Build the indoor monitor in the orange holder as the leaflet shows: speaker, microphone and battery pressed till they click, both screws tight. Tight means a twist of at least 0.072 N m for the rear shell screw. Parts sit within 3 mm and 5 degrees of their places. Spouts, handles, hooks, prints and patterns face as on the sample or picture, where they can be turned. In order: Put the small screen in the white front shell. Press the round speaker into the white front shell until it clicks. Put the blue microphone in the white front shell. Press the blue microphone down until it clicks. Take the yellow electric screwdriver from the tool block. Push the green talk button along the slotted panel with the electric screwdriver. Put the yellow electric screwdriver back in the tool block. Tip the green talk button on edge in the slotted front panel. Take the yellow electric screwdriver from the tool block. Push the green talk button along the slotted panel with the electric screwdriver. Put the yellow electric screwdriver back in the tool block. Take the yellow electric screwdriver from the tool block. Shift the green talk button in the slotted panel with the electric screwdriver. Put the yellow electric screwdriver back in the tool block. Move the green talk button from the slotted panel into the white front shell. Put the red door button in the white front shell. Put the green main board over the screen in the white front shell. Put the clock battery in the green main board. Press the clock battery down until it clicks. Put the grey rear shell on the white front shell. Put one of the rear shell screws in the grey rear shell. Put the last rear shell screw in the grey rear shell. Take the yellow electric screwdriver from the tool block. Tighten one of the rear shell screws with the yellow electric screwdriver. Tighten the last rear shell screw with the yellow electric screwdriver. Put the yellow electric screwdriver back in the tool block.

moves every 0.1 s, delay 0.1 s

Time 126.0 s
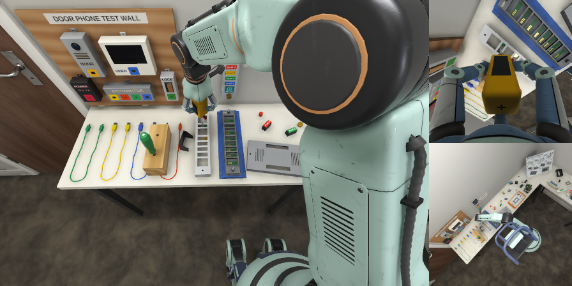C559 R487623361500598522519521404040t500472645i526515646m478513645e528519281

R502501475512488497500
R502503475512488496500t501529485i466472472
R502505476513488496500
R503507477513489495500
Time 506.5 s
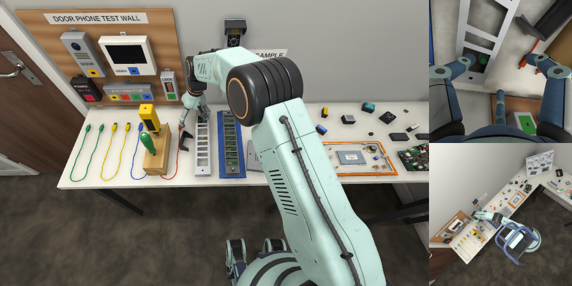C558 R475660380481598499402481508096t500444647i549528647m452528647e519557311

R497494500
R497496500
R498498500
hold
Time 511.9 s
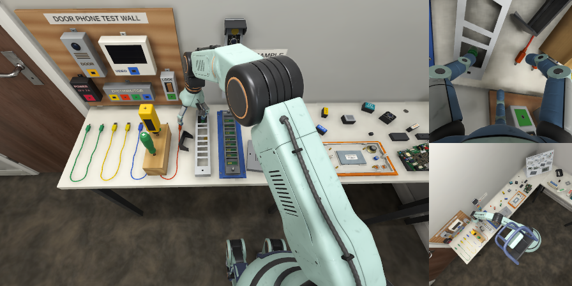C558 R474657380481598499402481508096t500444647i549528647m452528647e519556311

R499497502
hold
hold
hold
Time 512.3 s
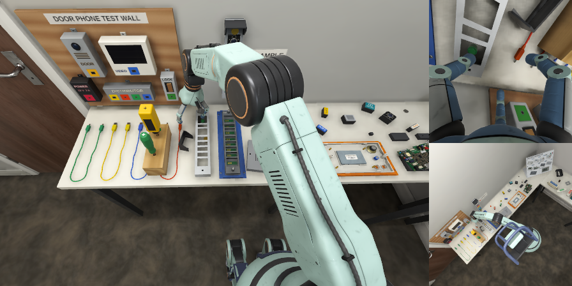C558 R473655381481598499402481509096t500444647i549528647m452528647e519556310

hold
R502499500499502500500
R503497500499504499500t500506500i495497500m505497500
R504498500499506498500t500512500i490494500m510494500
R505500499499508498500i490494500m510494500
R506501499498510498500t500511500i490494500m510494500
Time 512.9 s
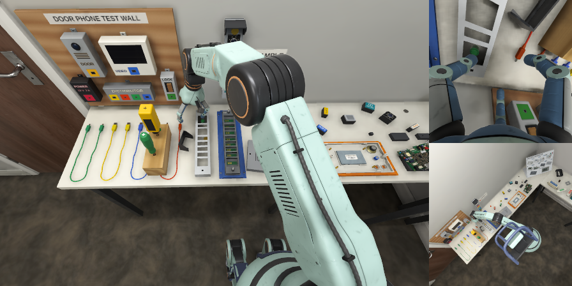C558 R475655381483598499403483517081t500452647i542525647m458524647e519556310

R506501499498510497500t500511500i490494500m510494500
R506502499499509497500t500512500i490494500m511494500
R506502499499509497500t500512500i489494500m511494500
R506501499499509497500t500512500i489493500m511494500
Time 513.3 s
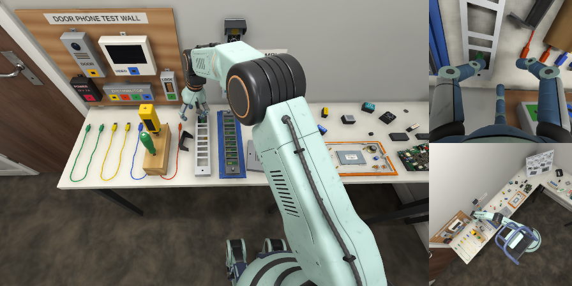C558 R477655381486599499406487531053t500466647i531518647m470517647e519555310

R506501499499510498500t500512500i489493500m511493500
R506501499499510498500t500513500i489493500m511493500
R506502499499509497500t500512500i488493500m511494500
R506502499499509497500t500504499i495497498m506497498
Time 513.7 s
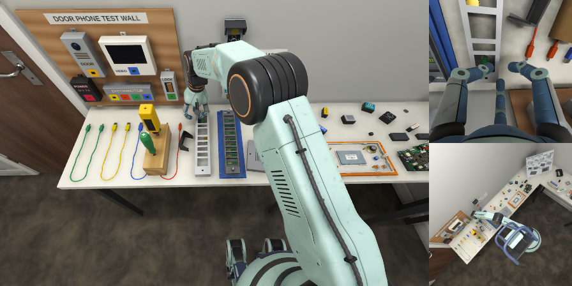C558 R480656380490600500411491545023t500482647i518510647m483510647e519555310

R506502499499510498500t500504499i495498499m505498499
R506501499499509498500t500504499i495497498m505497498
R506501499500509497500t500508497i491495496m509495496
R506501499500510497500t500501499i499499499m502499499
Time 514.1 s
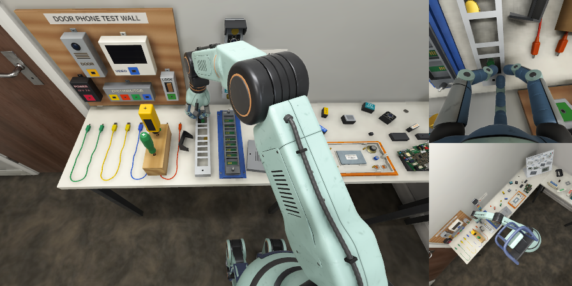C558 R483656380494600499418495557008t500488646i511506646m490506646e520554310

R506502499500510497500t500503499i496497498m505497498
R506502499499509498500t500497502i503502502m496502502
R506502499499509498500i503502502
R505502500500508498500i503502502m496502502
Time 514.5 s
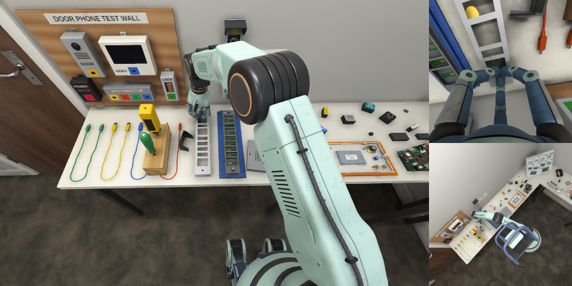C558 R486657379497600499427498568004t500489646i509505645m492505645e520554310

R503503500500506498500
R502504500
R501505500
R500504500
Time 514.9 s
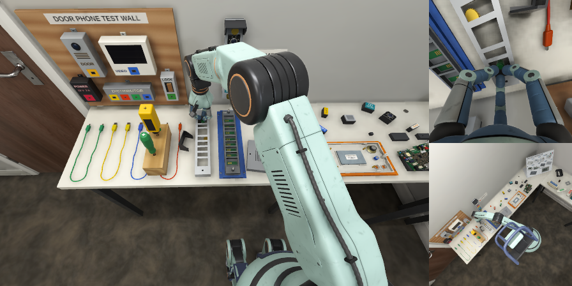C558 R487659379500600499432500573008t500488646i511506646m489506646e520555310

R500503500
R500502500
hold
hold
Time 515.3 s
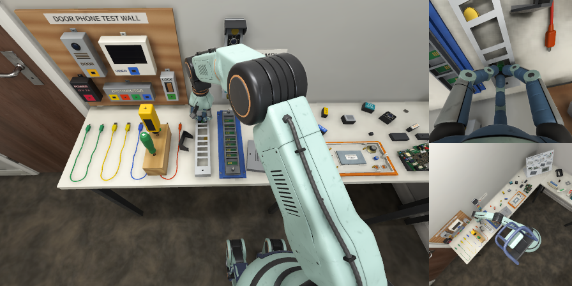C558 R487660379500600500432500573008t500488646i511506646m489506646e520555310

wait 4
R499501500
R499502500
R500503500
R500504500
R500504500
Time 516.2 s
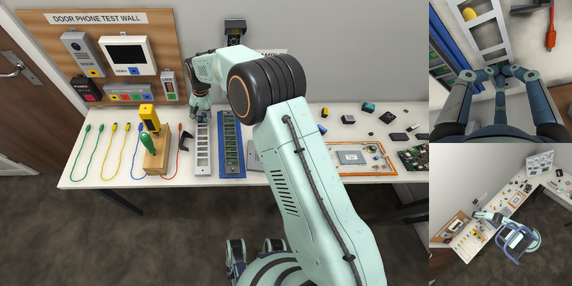C558 R487661379500600499432500573008t500488646i511506646m489506646e519556311

R500503500
R500502500
R500502500
R500502500
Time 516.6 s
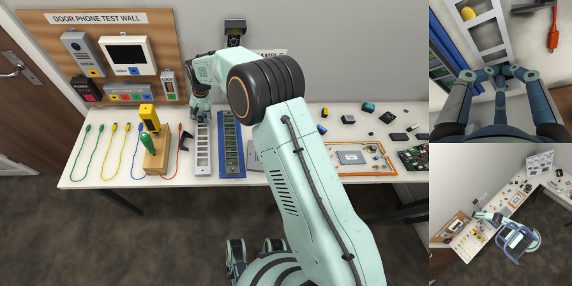C558 R487662379500600500432500573008t500488646i510506646m489506646e519556311

R500502500i501501501
R500502500
R500502500
Rm499501501
hold
Ri502502501
hold
Ri503502502m498502501
hold
Ri503503502
hold
Rt500505500i498499501m503499501
Ri497498500m503498500
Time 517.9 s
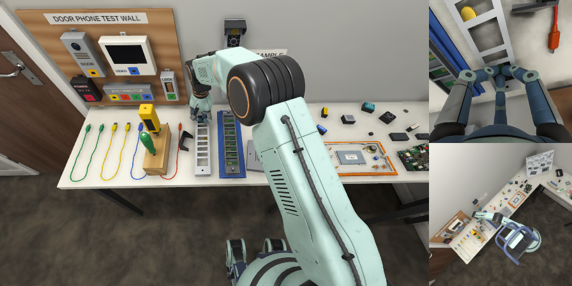C558 R487662379500600500432500573007t500488646i510506646m490506646e519556311

Rt500505500i496498500m504498500
Rt500501499i497498498m503498498
Rt500504497i493496496m507496496
Rt500505497i492496495m507496495
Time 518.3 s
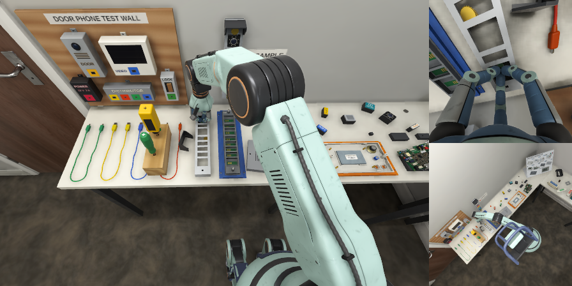C558 R487662379500600500432500573003t500491647i509505647m491505647e519557311

hold
hold
Rt500504498i493496496m508496496
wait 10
Ri492497496m508497496
hold
hold
R500500500
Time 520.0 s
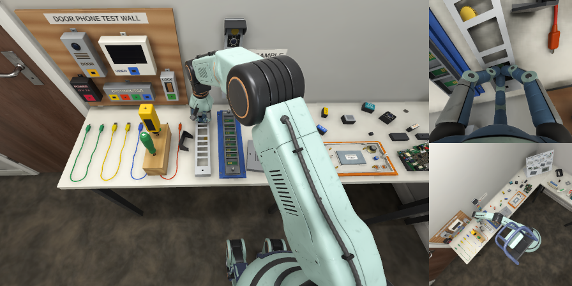C558 R487662379500600500432500573003t500491646i508505647m491505647e519557311

hold
R500499500
R500498500
R500497500i493496496m507496496
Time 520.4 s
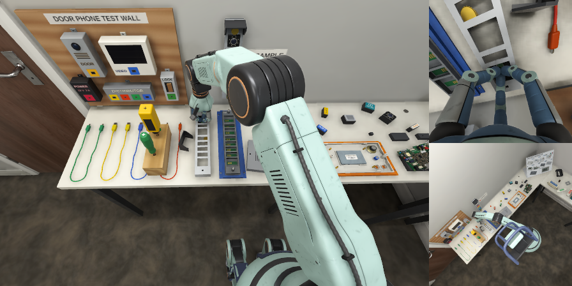C558 R487662379500600499432500573000t500492646i506504646m494504646e519556311

R500498500t500504499
R500498500
R500498500t500503501i497498501m503498501
hold
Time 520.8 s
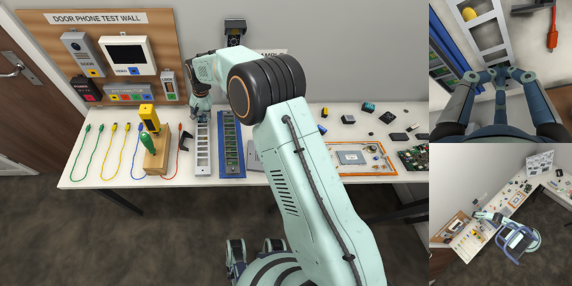C558 R487661379500600500432500573000t500493647i507504647m493504647e519556310

Rt500501499i499499499m501499499
Rt500507497i492495496m507495496
Rt500507497i493496496m507496496
Rt500506498
Rm506496497
hold
Rt500503498i496497497m504497497
Rt500498498i501500498m499500498
Rt500495499i504502499m497501499
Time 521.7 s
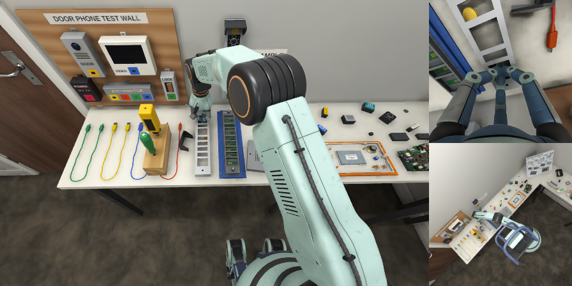C558 R487661379500600500432500573000t500493647i507504647m493504647e519556310

Rm497502500
hold
R500501500
R500502500m499500500
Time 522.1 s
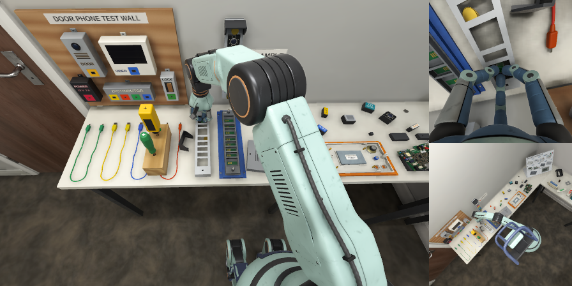C558 R487661379500600500432500573007t500489646i510506647m490506647e519556311

R500503500
R500503500
R500503500
hold
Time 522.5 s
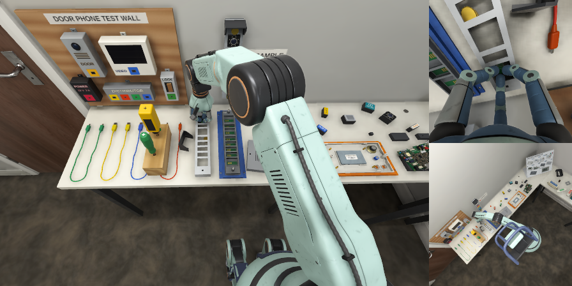C558 R487662379500600500432500573007t500488646i510506646m490506647e519556311

R500502500
hold
R500503500
Rm499501500
R500503500i502501501
hold
R500503500t500499500m498502501
Ri503502502
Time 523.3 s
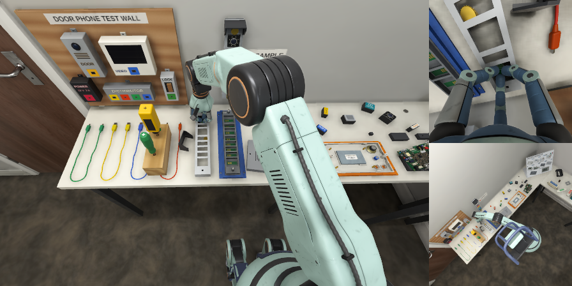C558 R487663379499600500432500573006t500488646i509505646m491505646e519557311

hold
Rm497502502
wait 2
R500503499i504502502
Ri504503502m496503502
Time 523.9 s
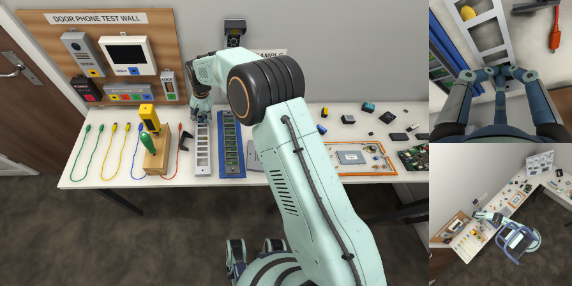C558 R487663379499600500432500573006t500488646i509505646m491505646e519556311

hold
R500503499
Ri505502502
R501504499500499499500m496502502
hold
Ri506502502m495502502
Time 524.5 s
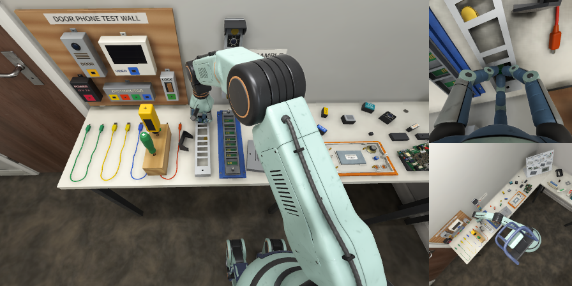C558 R488663379500600500431500573007t500488646i509506646m490506646e519556311

Rt500500501
hold
Ri506502503
Rt500499501
Ri507502503
Rm495502502
Rt500501500i499498502m501498502
Ri497497501m503498501
Ri496497500m502498500
Rt500503499i497499498m503499498
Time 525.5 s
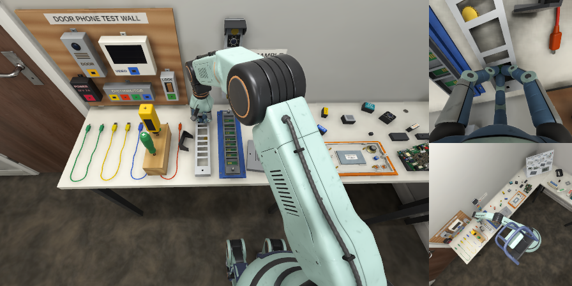C558 R487662379500600500431500573005t500489647i509504648m491505648e519556311

Rt500505497i495498496m506497496
Rt500505498i495497497m506497497
hold
Ri495497498
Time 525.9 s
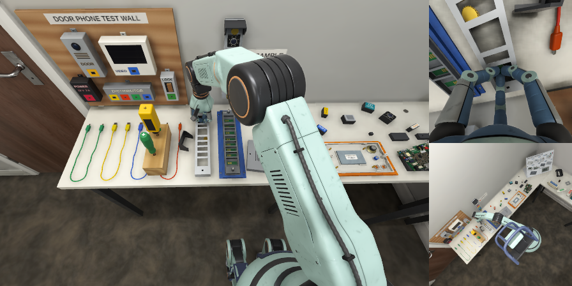C558 R488663379500600500431500573004t500490647i508505647m491505647e519556311

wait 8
R500503500
R500502500
R500501499
R500500499
R500500500
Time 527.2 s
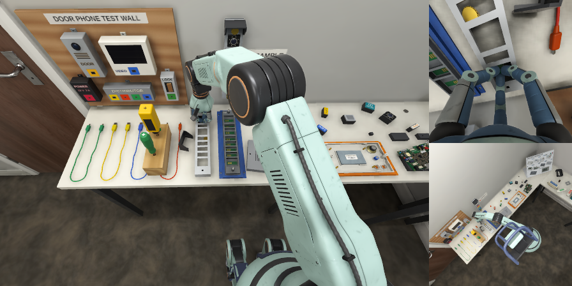C558 R488662379500600500431500573003t500490647i508504647m491505647e519556311

R500499500i495498497m505498497
R500498500
R500498500i494498497
R500499500i496498498m504498498
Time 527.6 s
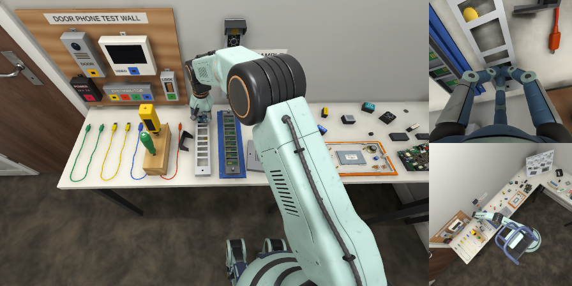C558 R488662379500600500431500573000t500492646i507504646m493504646e519556310

hold
Rt500504501i497498501m502499501
Rm503498501
Rt500501500i499499500m501500500
Rt500506497i493496496m507496497
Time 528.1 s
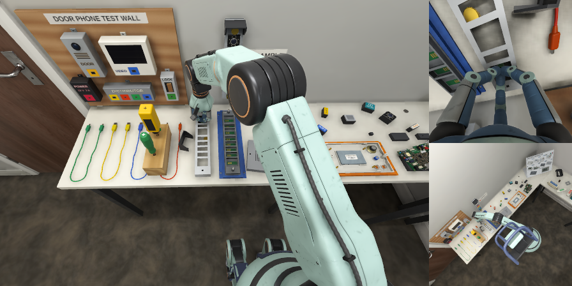C558 R488662379500600500431500573000t500492648i507504648m493504648e519556310

hold
Rt500507497
Rt500507497i492495496m508495496
R500501500t500510495i489493493m511494493
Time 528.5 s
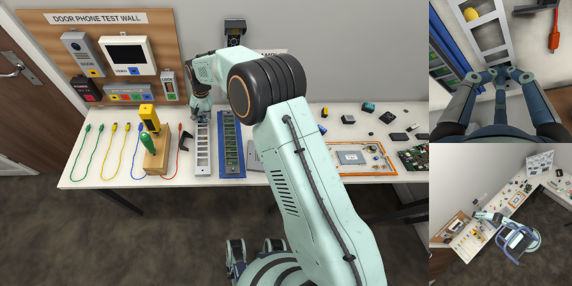C558 R488661379500600500431500573000t500493648i506504648m494504648e519556310

R500502500i487492493m512493493
Rt500511494i487492492m512493492
R500503500i486492491m513492491
Rt500513493i485491490m515491490
Ri484490490m516491490
R499503500
hold
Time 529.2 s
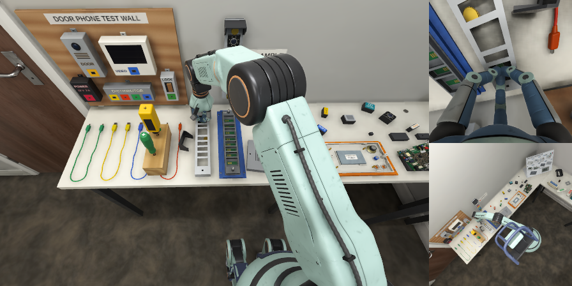C558 R487662379500600500431500573000t500494647i506503647m494503647e519556311

R499503501
R499503501
R499502500i484491489
hold
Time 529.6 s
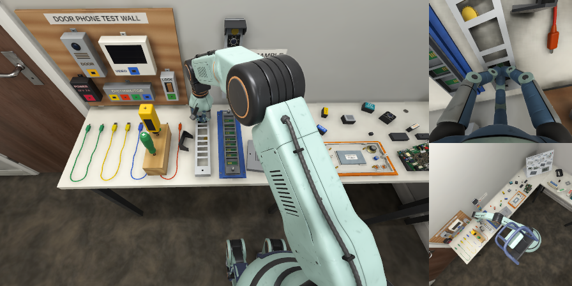C558 R487662379500600500431500573000t500494647i506503648m494504647e519556311

R500501500t500513493
R500499500
R500496501
R500493502500501500500i485491490m515491490
R500491502500504500500
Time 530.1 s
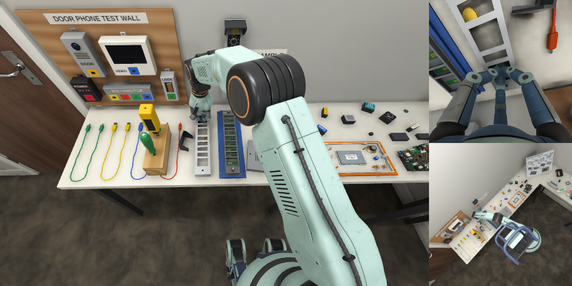C558 R487661379500600500431500573000t500494647i505504647m494504647e519556310

R500490502500506500500
R500494501500504500500
R500498500
hold
